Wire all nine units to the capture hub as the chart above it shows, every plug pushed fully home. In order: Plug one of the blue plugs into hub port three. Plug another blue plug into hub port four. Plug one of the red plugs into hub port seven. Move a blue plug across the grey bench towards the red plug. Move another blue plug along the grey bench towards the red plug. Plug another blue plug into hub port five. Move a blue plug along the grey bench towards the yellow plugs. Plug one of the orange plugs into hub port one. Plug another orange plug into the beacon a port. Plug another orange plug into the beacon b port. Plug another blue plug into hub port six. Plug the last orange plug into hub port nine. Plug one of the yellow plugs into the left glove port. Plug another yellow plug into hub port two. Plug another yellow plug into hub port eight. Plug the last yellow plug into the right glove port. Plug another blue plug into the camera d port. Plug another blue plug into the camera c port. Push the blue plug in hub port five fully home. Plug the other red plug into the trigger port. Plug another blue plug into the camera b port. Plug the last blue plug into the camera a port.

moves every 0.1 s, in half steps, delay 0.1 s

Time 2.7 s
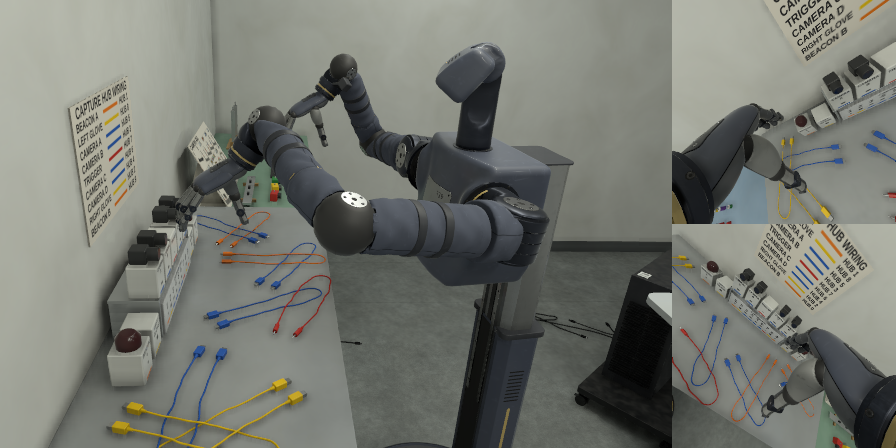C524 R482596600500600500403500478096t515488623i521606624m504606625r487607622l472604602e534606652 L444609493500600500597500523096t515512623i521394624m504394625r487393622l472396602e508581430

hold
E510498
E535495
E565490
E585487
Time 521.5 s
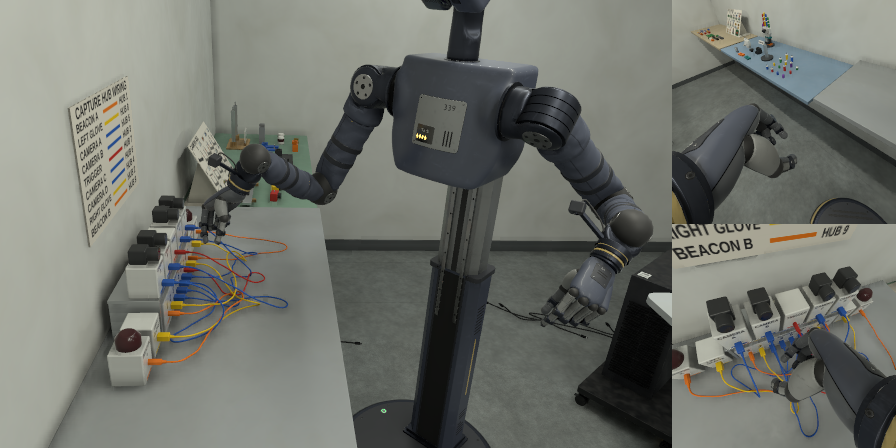C524 R432642543497587451422529555017t515524624i515569625m507543574r491540566l479539559e495631611 L606636462451585518535500594017t515476624i515431626m506457574r491460566l479461560e669610548

R519490527498474492500
R507496508
R500500500
hold
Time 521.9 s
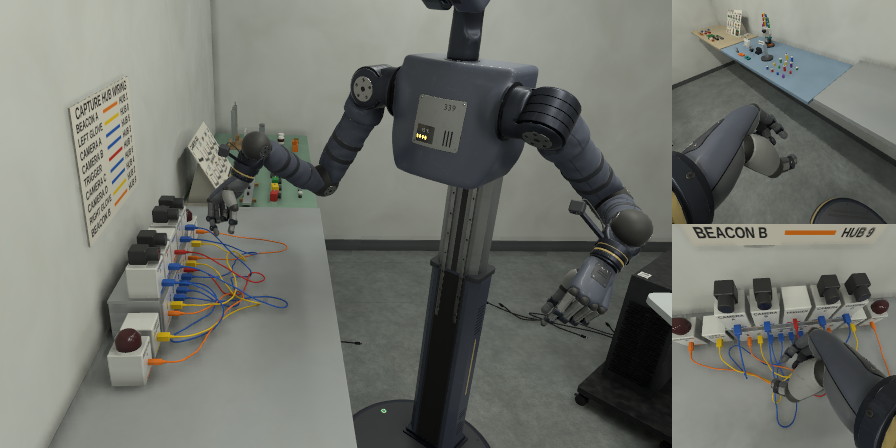C524 R437640550512586450414534537017t515524624i515569625m507543574r491540566l479539559e496629621 L606636462451585518535500594017t515476624i515431626m506457574r491460566l479461560e669610548

R502500504500496500500
R517494526499480497500
R534486549499462495500
R546484561498454496500
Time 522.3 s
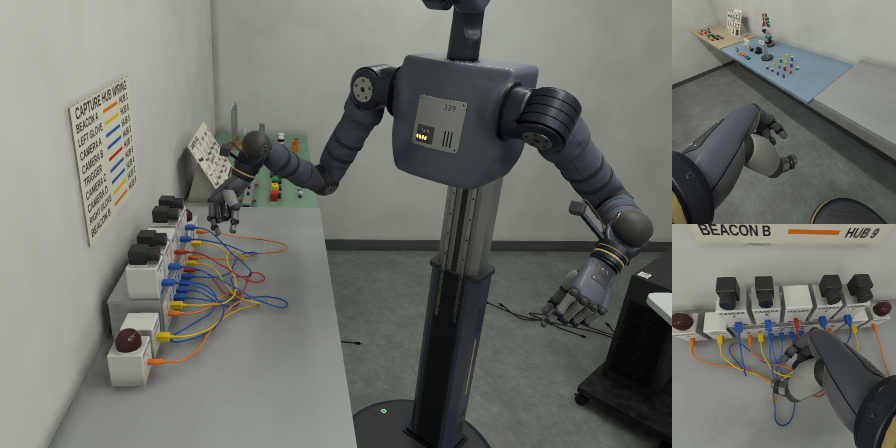C524 R438640552516586451412535531017t515524624i515569625m507543574r491540566l479539559e497628624 L606636462451585518535500594017t515476624i515431626m506457574r491460566l479461560e669610548

R551484564497454501500
R556484567497454505500
R557484565494454510500
R558490561488458516500
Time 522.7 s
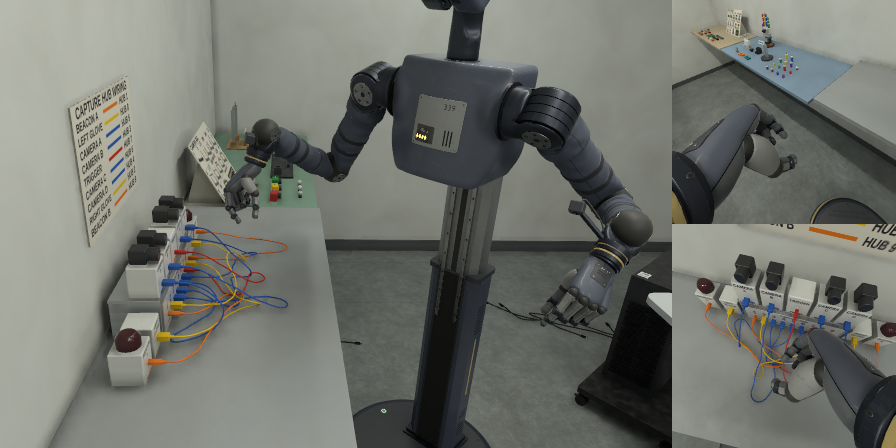C524 R450636566532585459406534498017t515524624i515569625m507543574r491540566l479539559e506623641 L606636462451585518535500594017t515476624i515431626m506457574r491460566l479461560e669610548

R555494557485462522500
R549498551482466527500
R544502544480470528500
R536506537483478522500
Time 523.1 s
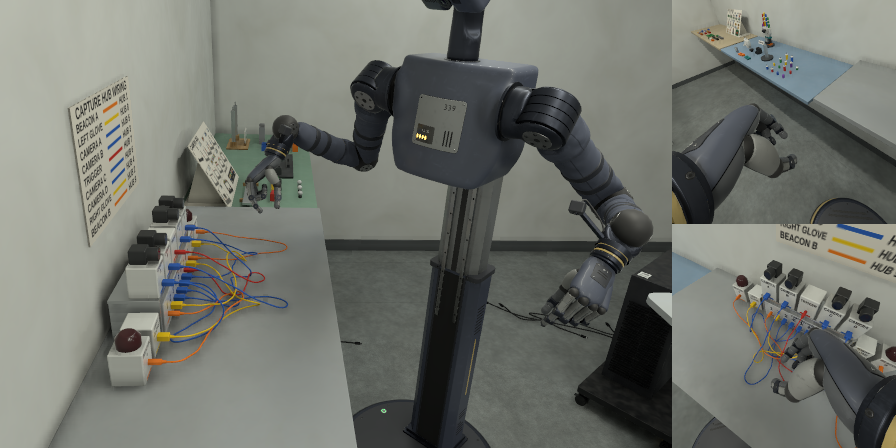C524 R462634579530586459407517467017t515524624i515569625m507543574r491540566l479539559e529618653 L606636462451585518535500594017t515476624i515431626m506457574r491460566l479461560e669610548

R529510530487486518500
R515510518492492509500
hold
hold
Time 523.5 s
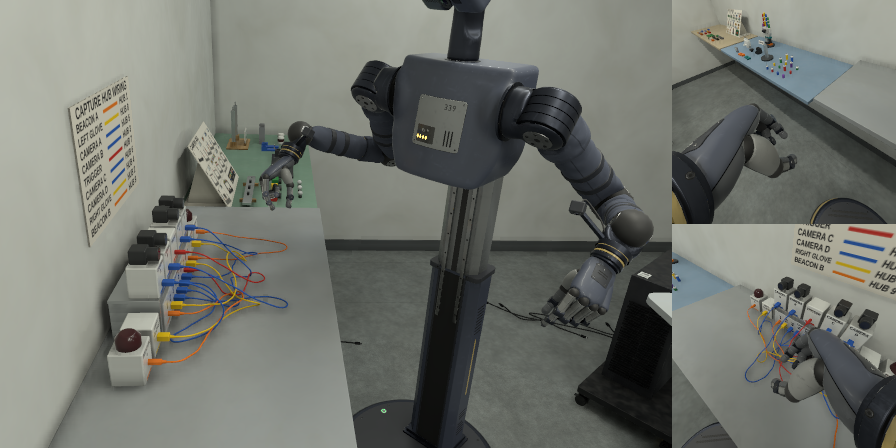C524 R468636586524585453411500455017t515524624i515569625m507543574r491540566l479539559e547614654 L606636462451585518535500594017t515476624i515431626m506457574r491460566l479461560e669610548

hold
hold
hold
hold
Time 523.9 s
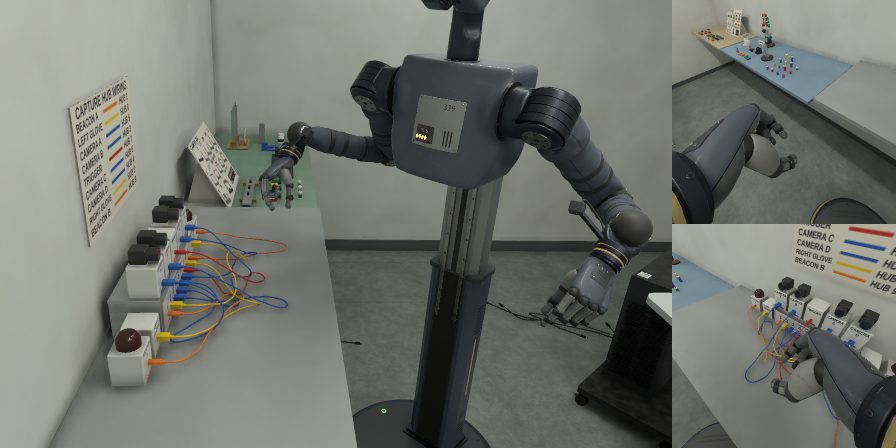C524 R468636585524585453411500455017t515524624i515569625m507543574r491540566l479539559e547614654 L606636462451585518535500594017t515476624i515431626m506457574r491460566l479461560e669610548

hold
R500500500
hold
hold
